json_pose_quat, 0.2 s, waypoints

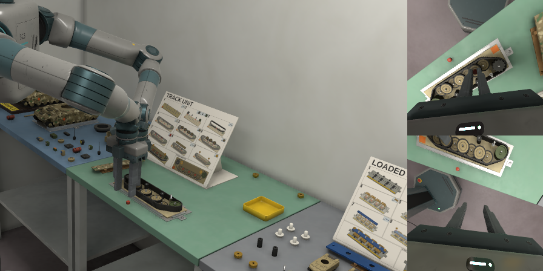R 480 -157 927, 0 0 -100, 83 -56 -1, 50. L 480 73 848, 0 0 -100, -35 94 0, 13. Base. Camera 731 -1581 1658, -1 94 -35, 100 4 8
{"right": {"position": [0.480, -0.157, 0.927], "rotation": [0.002, -0.882, -0.471, 0.002], "gripper": 0.050}, "left": {"position": [0.480, 0.073, 0.848], "rotation": [0.001, -0.180, 0.984, -0.002], "gripper": 0.013}, "base": [0.000, 0.000, 0.000]}

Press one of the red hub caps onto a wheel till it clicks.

{"left": {"position": [0.480, 0.074, 0.845], "gripper": 0.000}}
